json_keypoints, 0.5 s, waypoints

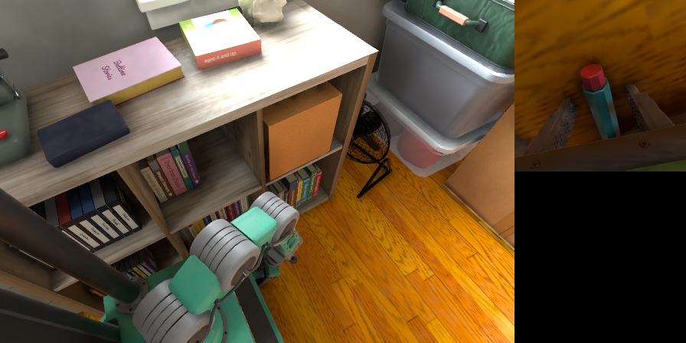R 299 181 18, -38 8 -92, -22 -97 1, 66. Camera 190 -170 1245, 22 55 -81, 90 -44 -5
{"arm": {"points": [344.8, 171.2, 128.5, 308.3, 222.8, 17.7, 289.0, 138.7, 18.6]}}

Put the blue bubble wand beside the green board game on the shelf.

{"arm": {"points": [344.7, 171.1, 128.6, 303.1, 200.2, 18.0, 294.1, 161.1, 18.4]}}
